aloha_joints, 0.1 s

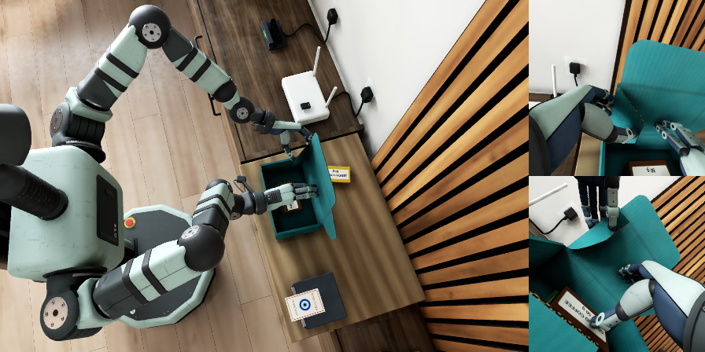R joints 109 -12 45 93 64 63 23, 598 27 87, 69 4 -72, 72 5 69, 81, tips 13 -8 103, 17 89 104, 3 90 105, -10 90 102. L joints 129 31 19 106 -16 22 17, 616 123 155, 32 -80 -51, -93 -37 0, 46, tips 12 -10 105, 17 -68 105, 3 -69 105, -10 -67 102. Torso joints 661. Base. Camera 450 -269 1135, 5 33 -94, 99 -15 0
[2.248, 0.533, 0.333, 1.847, -0.272, 0.386, 0.290, 0.57, 0.012, -0.010, 0.105, 0.017, -0.068, 0.105, 0.003, -0.069, 0.105, -0.010, -0.067, 0.102, 1.901, -0.201, 0.788, 1.631, 1.118, 1.093, 0.399, 1.00, 0.013, -0.008, 0.103, 0.017, 0.089, 0.104, 0.003, 0.090, 0.105, -0.010, 0.090, 0.102, 0.661, 0.000, 0.000, 0.000]

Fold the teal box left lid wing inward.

[2.253, 0.495, 0.366, 1.865, -0.188, 0.472, 0.379, 0.39, 0.013, -0.020, 0.103, 0.017, -0.062, 0.104, 0.003, -0.064, 0.104, -0.010, -0.065, 0.102, 1.886, -0.208, 0.773, 1.614, 1.104, 1.100, 0.394, 1.00, 0.013, -0.010, 0.102, 0.017, 0.089, 0.105, 0.003, 0.091, 0.104, -0.010, 0.089, 0.102, 0.660, 0.000, 0.000, 0.000]
